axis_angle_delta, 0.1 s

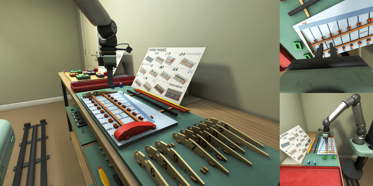R 496 147 107, 1 0 -100, -29 -96 -1, 21. Camera 265 -420 250, 54 78 -30, 82 -57 1

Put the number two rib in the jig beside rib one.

position: 2.3 -5.7 0.0; rotation: -0.01 0.02 -1.00 10.1
